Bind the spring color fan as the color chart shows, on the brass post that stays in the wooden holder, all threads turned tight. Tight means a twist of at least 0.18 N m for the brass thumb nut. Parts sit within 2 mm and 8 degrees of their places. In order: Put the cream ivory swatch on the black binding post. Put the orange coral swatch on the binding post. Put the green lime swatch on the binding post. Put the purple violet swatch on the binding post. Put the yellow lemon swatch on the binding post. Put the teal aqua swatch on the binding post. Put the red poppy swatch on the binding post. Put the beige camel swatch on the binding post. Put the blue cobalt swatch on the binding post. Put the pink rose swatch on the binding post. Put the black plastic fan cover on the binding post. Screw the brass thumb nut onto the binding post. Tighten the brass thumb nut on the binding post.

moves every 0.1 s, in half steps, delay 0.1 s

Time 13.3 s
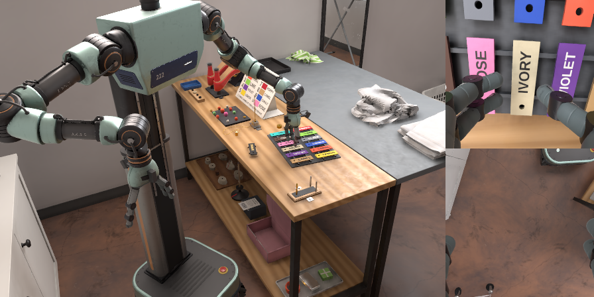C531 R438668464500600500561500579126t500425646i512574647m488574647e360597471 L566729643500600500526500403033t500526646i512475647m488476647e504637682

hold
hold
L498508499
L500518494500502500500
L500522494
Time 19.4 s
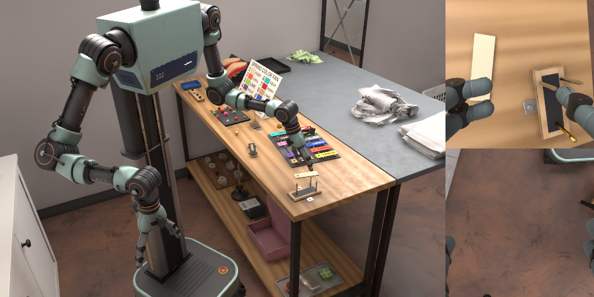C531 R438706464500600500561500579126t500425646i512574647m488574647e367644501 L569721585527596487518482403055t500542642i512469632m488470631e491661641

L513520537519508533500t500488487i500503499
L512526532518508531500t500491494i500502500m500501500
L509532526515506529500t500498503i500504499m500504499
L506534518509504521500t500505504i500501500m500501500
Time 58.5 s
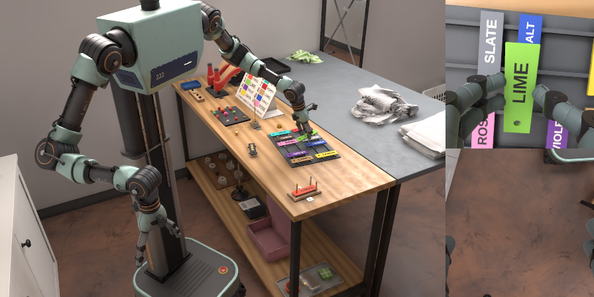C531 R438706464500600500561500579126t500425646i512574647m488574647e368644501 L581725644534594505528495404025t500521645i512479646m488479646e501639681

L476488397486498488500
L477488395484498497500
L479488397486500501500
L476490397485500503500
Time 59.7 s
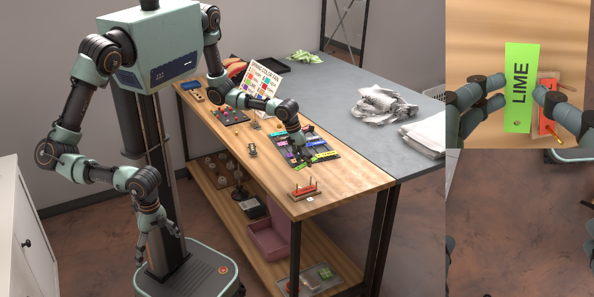C531 R438706464500600500561500579126t500425646i512574647m488574647e368644501 L568719577526596486534477409025t500521645i512479646m488479646e492661631

L484510415518496534500
L489522445519498530500
L494522473516500522500
L497512495
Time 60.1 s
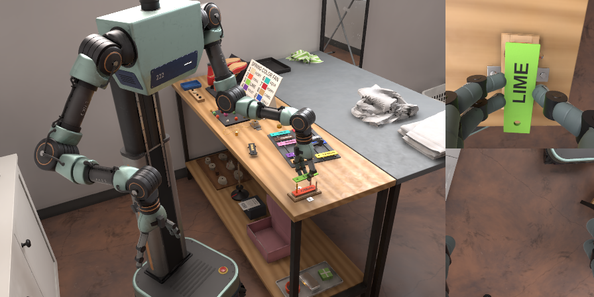C531 R438706464500600500561500579126t500425646i512574647m488574647e367644501 L565721562505600497539495408025t500521645i512479646m488479646e500658613

hold
L499498504500500500500
L500498503
hold
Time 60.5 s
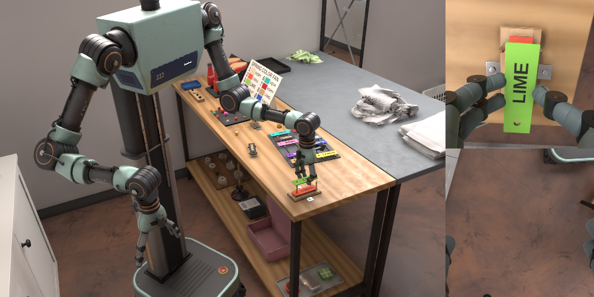C531 R438706464500600500561500579126t500425646i512574647m488574647e367644501 L565723561500600500539500408025t500521645i512479646m488479646e502656610

L500500503
L502500504500498500500
L500502506
L499504504
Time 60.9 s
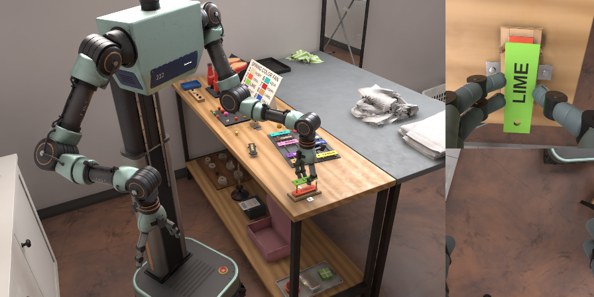C531 R438706464500600500561500579126t500425646i512574647m488574647e367644501 L565723561500600500539501408025t500521645i512479646m488479646e502656610

L497508503
L499510502
L499508502
hold
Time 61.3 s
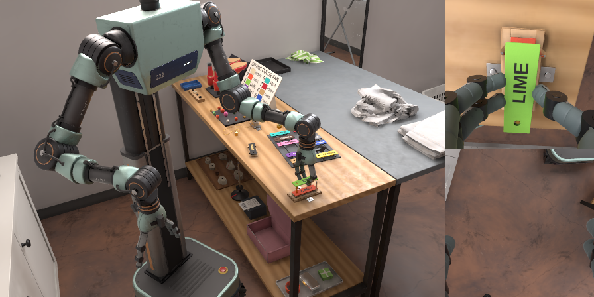C531 R438706464500600500561500579126t500425646i512574647m488574647e367644501 L565725562500600501540501408025t500521645i512479646m488479646e503656610

hold
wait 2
L500510503
L500522503
L500530503
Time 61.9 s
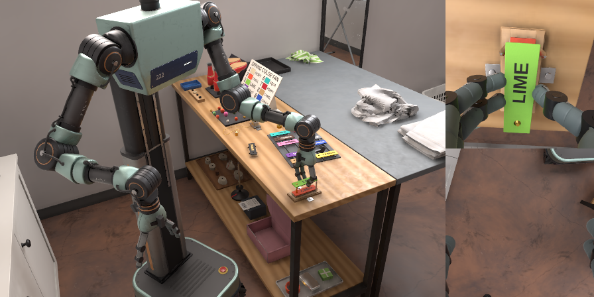C531 R438706464500600500561500579126t500425646i512574647m488574647e367644501 L565727562500600500540501408025t500521645i512479646m488479646e503656610

L500530500t500488496i500509497m500509497
L499528502t500496499i500503499m500503499
L497522503t500501500i500499500m500499500
L497512503t500502500i500498500m500498500
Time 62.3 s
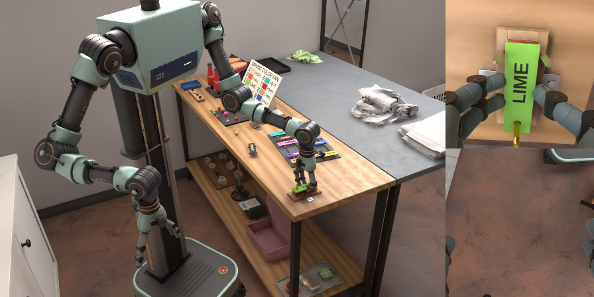C531 R438706464500600500561500579126t500425646i512574647m488574647e367644501 L565733562500600501540501408026t500522645i512479647m488478647e504655609

L500504503t500503500i500497500m500497500
Lt500504500i500496500m500496500
Lm500497500
hold
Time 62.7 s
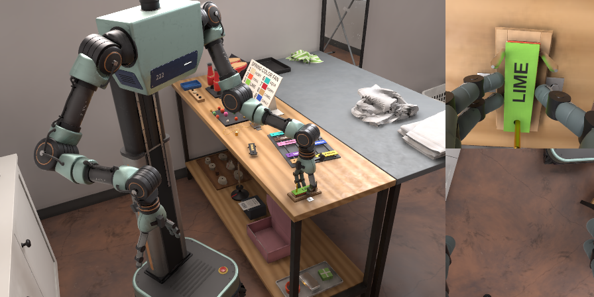C531 R438706464500600500561500579126t500425646i512574647m488574647e367644501 L565735562500600500540501408034t500526646i512475647m488475647e504655609

L499494502t500501500
L499472502
L499446504498500499500t500499500i500501500m500501500
L499430523492502491500
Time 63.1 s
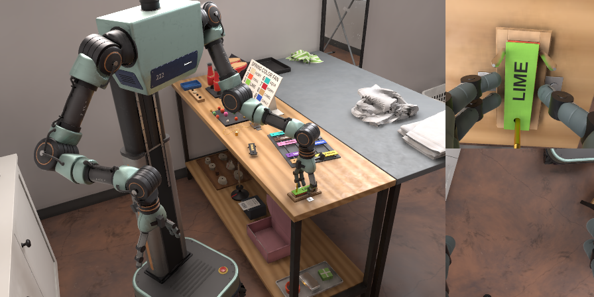C531 R438706464500600500561500579126t500425646i512574647m488574647e367644501 L565731562500600500540500408036t500527646i512474647m488474647e503656610

L500428545486502483500
L501454578483504474500i500501500m500501500
L503486606484506467500
L503508619486508464500
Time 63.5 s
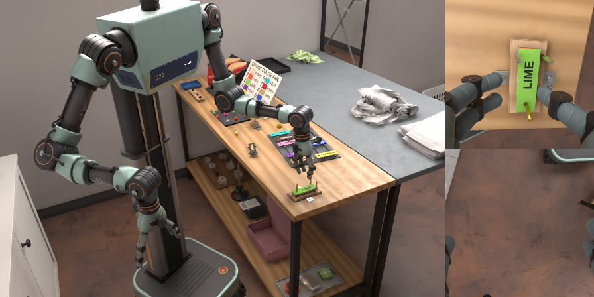C531 R438706464500600500561500579126t500425646i512574647m488574647e367644501 L565720572514599491537486408034t500526646i512475647m488475647e492661630

L503514622490506462500
L505516619501506472500
L507516614512506486500
L511514613518506507500
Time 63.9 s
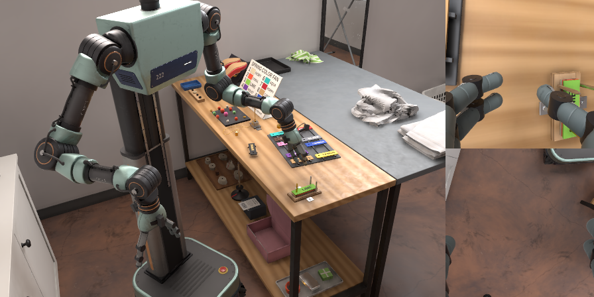C531 R437706464500600500561500579126t500425646i512574647m488574647e367644501 L567722597535593487528476407034t500526646i512475647m488475647e486657657

L511514610519504524500
L512518614518506534500
L512520606514506536500
L510522583508504533500
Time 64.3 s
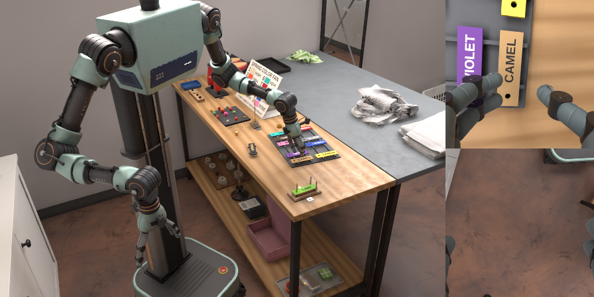C531 R438706464500600500561500579126t500425646i512574647m488574647e368644501 L568726620518598497526493404034t500526646i512475647m488475647e499648670

L505522555503502530500
L500514527501502520500
hold
hold
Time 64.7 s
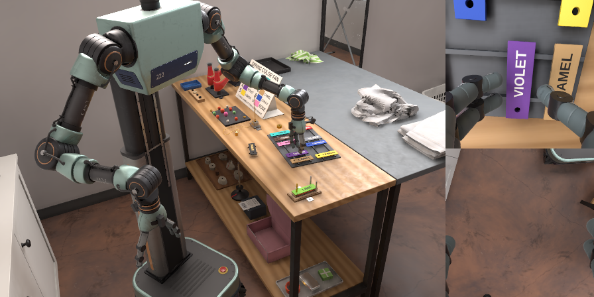C531 R438706464500600500561500579126t500425646i512574647m488574647e367644501 L569730630500600499525499403034t500526646i512475647m488475647e505646670

hold
L497514500
L497526500
L497530500
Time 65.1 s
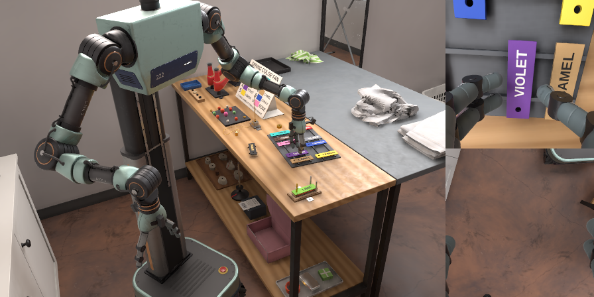C531 R438706464500600500561500579126t500425646i512574647m488574647e367644501 L569732630500600499525499403034t500526646i512475647m488475647e504648668

L498522499500500500500t500496500i500504500m500504500
L498514499t500495500i500505500m500505500
L499504502t500495500i500505500m500505500
Lt500496499i500503499m500503499
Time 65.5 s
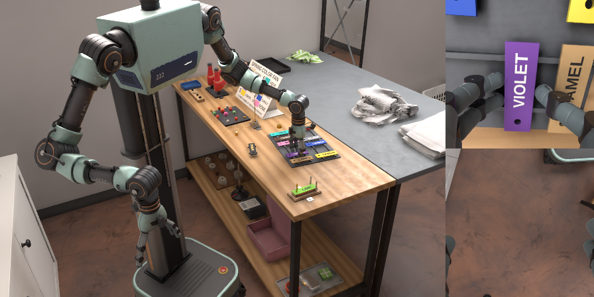C531 R438706464500600500561500579126t500425646i512574647m488574647e367644501 L569737630500600500525500403028t500523646i512478647m488478647e504649666

L499494502t500490496i500507497m500507497
L498476496t500484494i500511496m500511496
L497454485500500497500i500511496m500511496
L494446455499498489500t500485494i500512496m500512496
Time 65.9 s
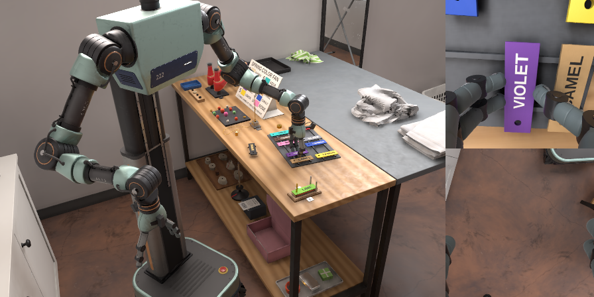C531 R438706464500600500561500579126t500425646i512574647m488574647e367644501 L569735629500600499525499403025t500521645i512479646m488479646e504649666

L491452426496494478500
L488462404492494469500
L486474398489494464500
L487480393483494464500
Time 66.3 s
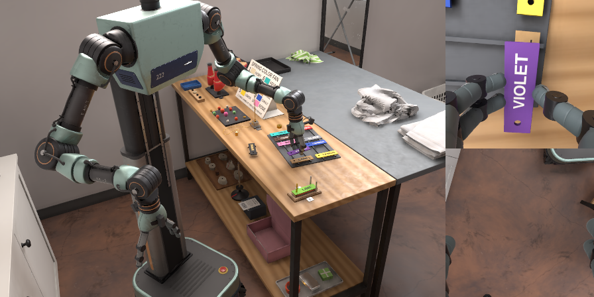C531 R438706464500600500561500579126t500425646i512574647m488574647e367644501 L568725613517598496528492404025t500521645i512479646m488479646e495654662

L488482394479494469500
L490484396479496482500
L491484397484496497500
L496484398494496516500
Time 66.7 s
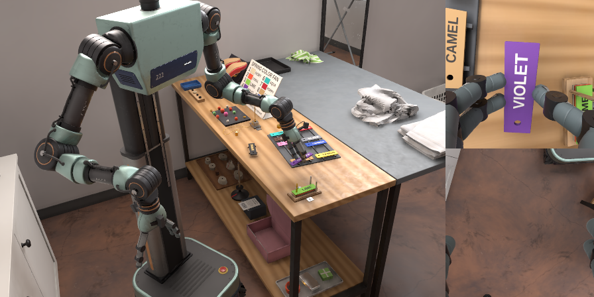C531 R438706464500600500561500579126t500425646i512574647m488574647e368644501 L566721591535593485528474408025t500521645i512479646m488479646e485660647

L497484394505494531500
L497492394513494537500
L497500400517494536500
L497512434518496531500
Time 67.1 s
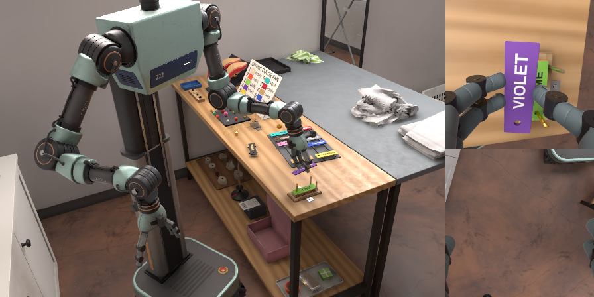C531 R438706464500600500561500579126t500425646i512574647m488574647e368644501 L565720569515598490537485408025t500521645i512479646m488479646e495660620

L497520463517498526500
L498516490511500515500
L498506499
hold
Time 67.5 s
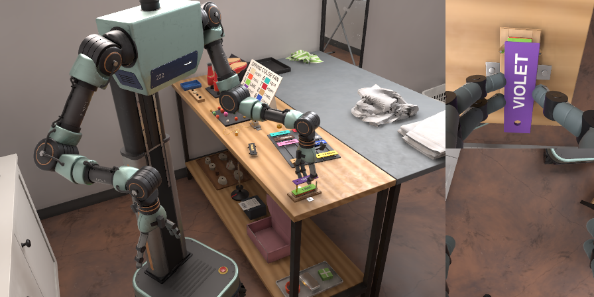C531 R438706464500600500561500579126t500425646i512574647m488574647e367644501 L565723561500600500539500408025t500521645i512479646m488479646e502656610

hold
hold
hold
hold
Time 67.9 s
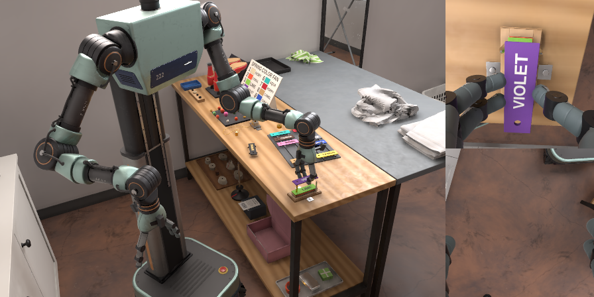C531 R438706464500600500561500579126t500425646i512574647m488574647e367644501 L565723561500600500539500408025t500521645i512479646m488479646e502656610

L502498504
hold
hold
hold
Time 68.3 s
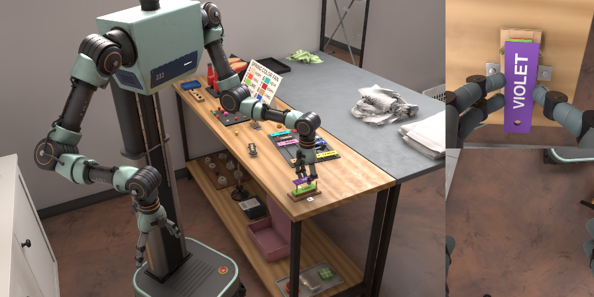C531 R438706464500600500561500579126t500425646i512574647m488574647e367644501 L565723562500600500539500408025t500521645i512479646m488479646e502656610

L497502503
L496504502
L496506502
L499506502
L500508503
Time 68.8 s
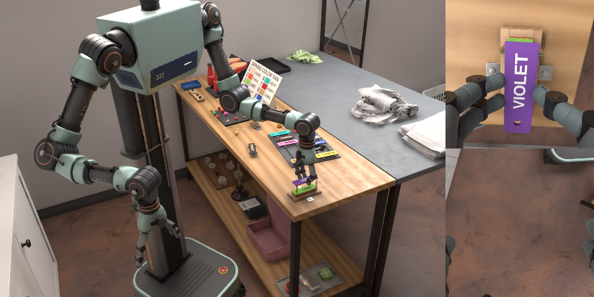C531 R438706464500600500561500579126t500425646i512574647m488574647e367644501 L565724561500600500539500408025t500521645i512479646m488479646e502656610

L500508503
hold
L499500502
hold
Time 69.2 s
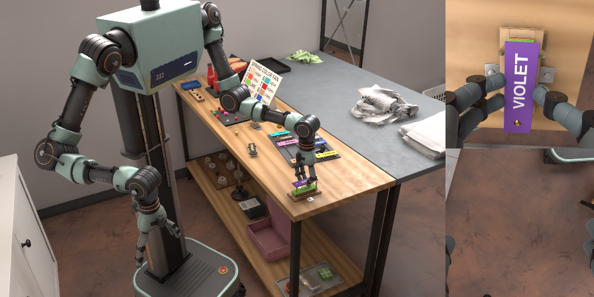C531 R438706464500600500561500579126t500425646i512574647m488574647e367644501 L565726562500600500539500408025t500521645i512479646m488479646e502656610

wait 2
L500516503
L500532503t500489496i500509497m500509497
L500538503t500496499i500503499m500503499
L499532502t500501500i500499500m500499500
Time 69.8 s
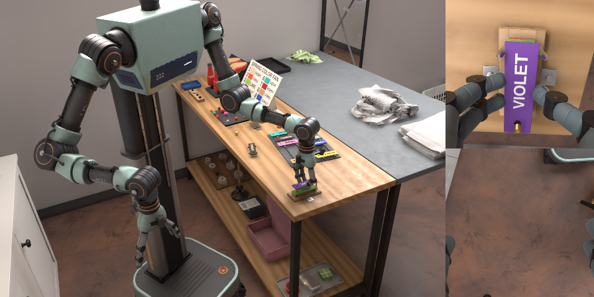C531 R438706464500600500561500579126t500425646i512574647m488574647e367644501 L565730562500600500539500408025t500521645i512479646m488479646e503656610

L499520502t500502500i500498500m500498500
Lt500503500i500497500m500497500
Li500497500m500497500
Lt500502500m500498500
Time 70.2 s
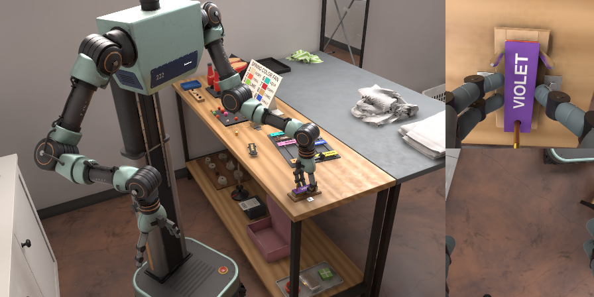C531 R438706464500600500561500579126t500425646i512574647m488574647e367644501 L565734561500600500539500408031t500524645i512476646m488476646e504656609

Lt500502500
Lt500502500i500499500m500499500
L500486503
L500462503t500501500i500499500
L504440511495500496500t500498500i500501500m500501500
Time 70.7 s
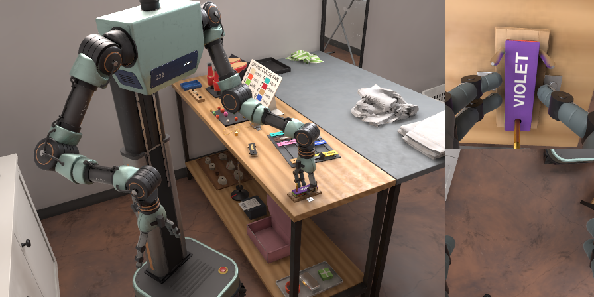C531 R438706464500600500561500579126t500425646i512574647m488574647e367644501 L565732561500600500539500408036t500527645i512474646m488474646e503656610

L510428525489502485500t500492498i500505499m500505499
L522442551484504476500t500497500i500502500m500502500
L535470576481504470500t500501501i500500501m500500501
L545496592484506467500t500504501i500498501m500498501
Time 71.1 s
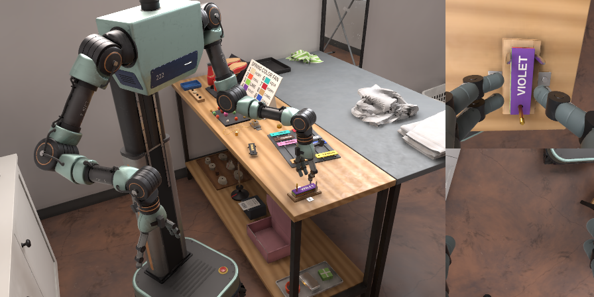C531 R438706464500600500561500579126t500425646i512574647m488574647e367644501 L568720568513599492537488408029t500522645i512477646m488477646e497660624

L549508596487506463500
L552512596495504464500
L552514593502504473500
L550512591507504485500
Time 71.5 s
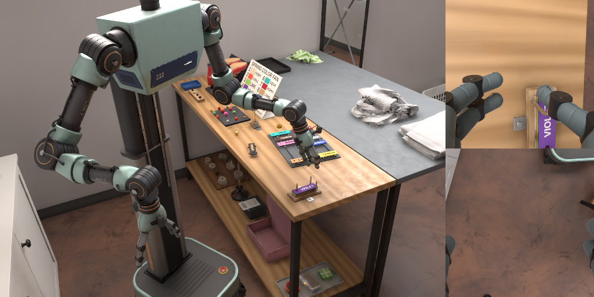C531 R438706464500600500561500579126t500425646i512574647m488574647e367644501 L578721585534593484529474408034t500526645i512475647m488475647e495660642

L552512593513504498500
L555514593516504512500
L558512592517504526500
L555512590516504533500
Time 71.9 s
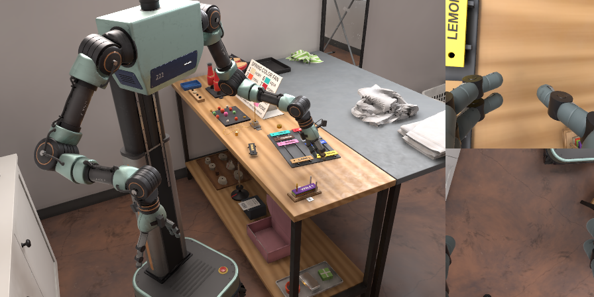C531 R438706464500600500561500579126t500425646i512574647m488574647e367644501 L589724604536593491526481405034t500526645i512475647m488475647e503655653

L553514586513504537500
L543518572508504536500
L532520552505502534500
L515518529505502525500
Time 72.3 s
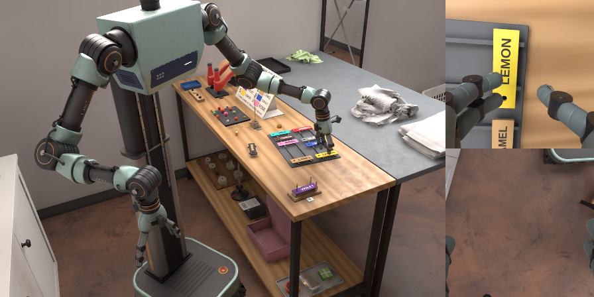C531 R438706464500600500561500579126t500425646i512574647m488574647e367644501 L600728623508600499525497403034t500526645i512475647m488475647e525645646

L504508511502502513500
hold
hold
hold
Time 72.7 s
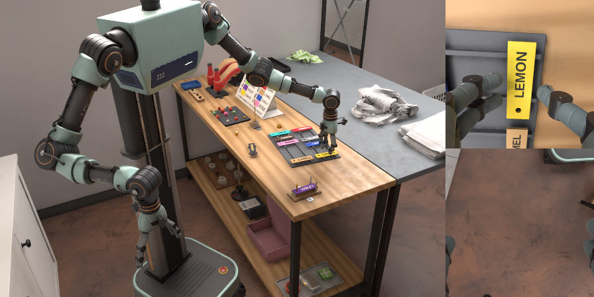C531 R438706464500600500561500579126t500425646i512574647m488574647e367644501 L601730625500600500524500403034t500526645i512475647m488475647e529643643

hold
hold
L498498499
hold
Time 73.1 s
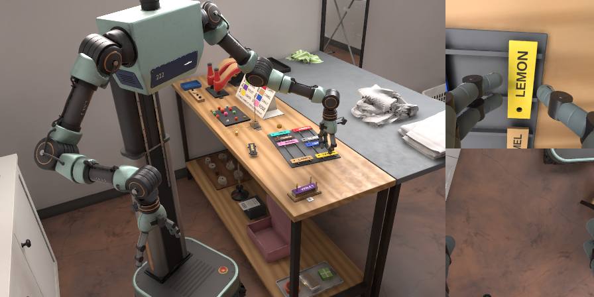C531 R438706464500600500561500579126t500425646i512574647m488574647e367644501 L601730625500600500525500403034t500526645i512475647m488475647e529643643

L496498499
hold
hold
L499512502
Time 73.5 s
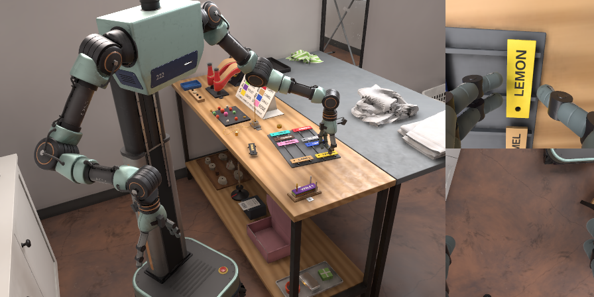C531 R438706464500600500561500579126t500425646i512574647m488574647e367644501 L601730625500600500525500403034t500526645i512475647m488475647e529643643

L497526500
L497528500
L499522502t500496500i500505500m500505500
L499512502t500495500
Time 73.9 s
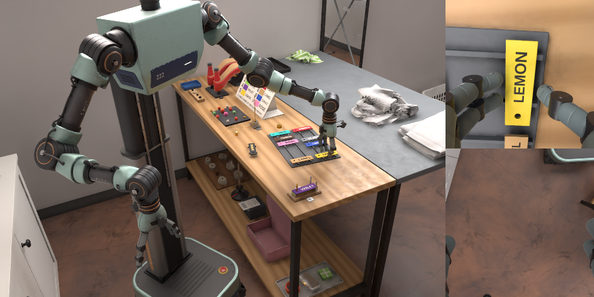C531 R438706464500600500561500579126t500425646i512574647m488574647e367644501 L601735625500600500525500403034t500526645i512475647m488475647e530643640

L497506500t500495500i500505500m500505500
Lt500497499i500503499m500502499
L497494500t500491497i500507498m500507498
L495474496500498500500t500485494i500512496m500511496
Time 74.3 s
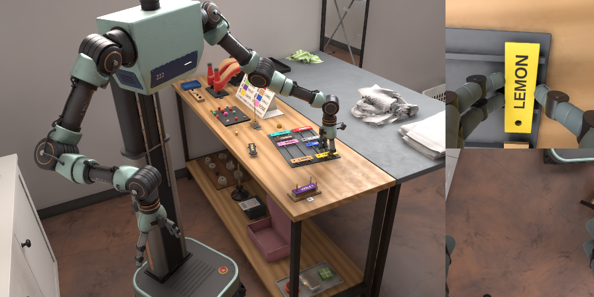C531 R438706464500600500561500579126t500425646i512574647m488574647e367644501 L601737625500600500525500403027t500523646i512479647m488479647e531643638

L491454486t500485494i500512496m500512496
L478450468499498492500t500484495i500513496m500513496
L465458449496496483500t500485495
L453466432494496476500
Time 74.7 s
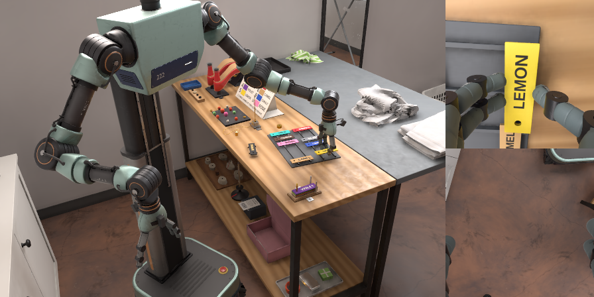C531 R438706464500600500561500579126t500425646i512574647m488574647e367644501 L598729620504600500526499403025t500521645i512479647m488479646e522647646

L446472419492494469500
L441480406488494465500
L441482404483494464500
L442482405481496470500
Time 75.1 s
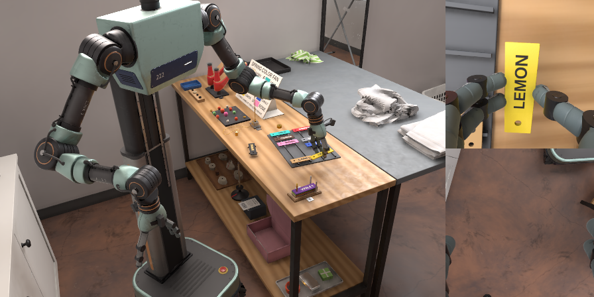C531 R438706464500600500561500579126t500425646i512574647m488574647e367644501 L588724602526597494528487405025t500521645i512479647m488480646e504656648

L439482405481496486500
L442482405486496504500
L445484402496496523500
L449486403507496535500
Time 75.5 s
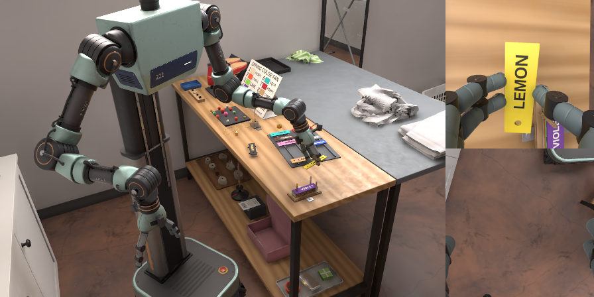C531 R438706464500600500561500579126t500425646i512574647m488574647e367644501 L577721585534593485530474408025t500521645i512479647m488480646e495660641

L451492404513494537500
L457504418515494534500
L469518444516496530500
L484522473514500523500
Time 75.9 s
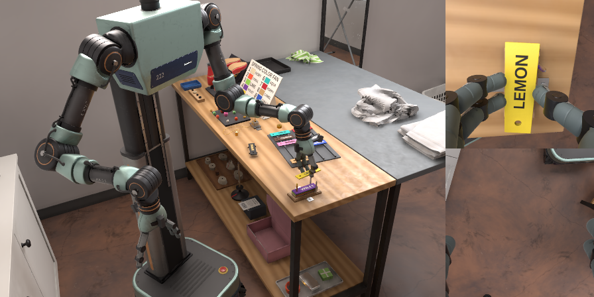C531 R438706464500600500561500579126t500425646i512574647m488574647e367644501 L566720563508600494539492408025t500521645i512480647m488480646e500658614

L494514495508500512500
hold
hold
L499498502500500500500
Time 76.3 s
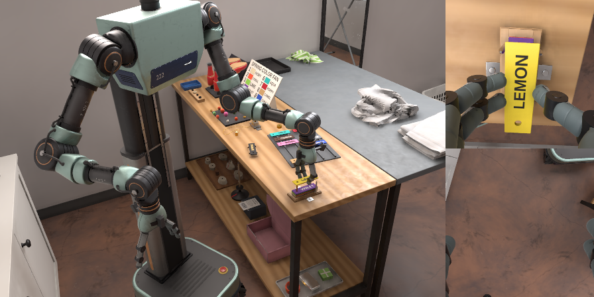C531 R438706464500600500561500579126t500425646i512574647m488574647e367644501 L565723561500600500539500408025t500521645i512480647m488480646e502656610

hold
hold
L500500503
L497502503500502500500
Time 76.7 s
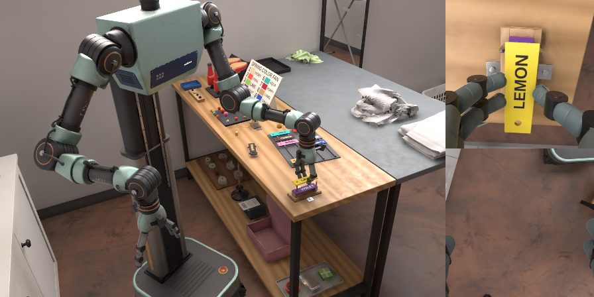C531 R438706464500600500561500579126t500425646i512574647m488574647e367644501 L565723561500600500539500408025t500521645i512480647m488480646e502656610

L497506503
L497508503
L500508503
L500508503
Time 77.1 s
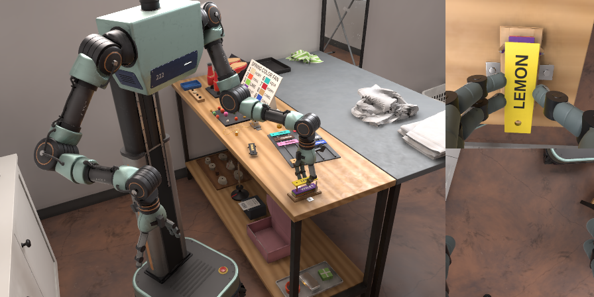C531 R438706464500600500561500579126t500425646i512574647m488574647e367644501 L564724561500600500538500408025t500521645i512480647m488480646e502656610

hold
hold
hold
hold
hold
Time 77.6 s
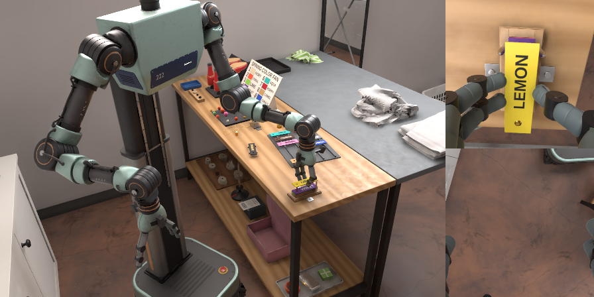C531 R438706464500600500561500579126t500425646i512574647m488574647e367644501 L565725561500600500538500408025t500521645i512479647m488480646e503656610

L499498504
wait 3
L499514502
L499528502t500489496i500510497m500510497
L499532502t500496499i500503499m500503499
